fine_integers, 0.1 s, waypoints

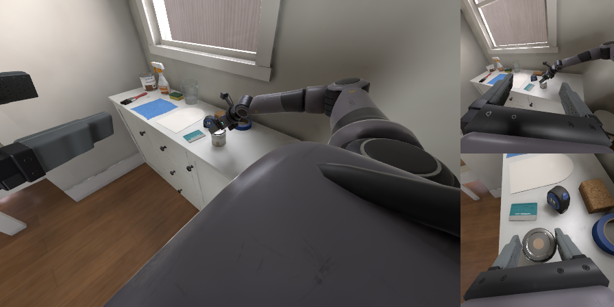R 547 -498 892, 71 0 -71, 0 -100 0, 69. L 365 -67 1211, 40 -90 -16, -88 -34 -32, 94. Camera 111 -64 1290, 47 -57 -68, -77 -64 0
54709,-49849,89154,-29014,-43,-12002,6934,36492,-6652,121109,15222,-13884,16166,9400

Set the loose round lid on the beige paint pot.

54730,-49756,89045,-29014,-45,-11987,9400,36515,-6653,121092,15225,-13882,16162,9400
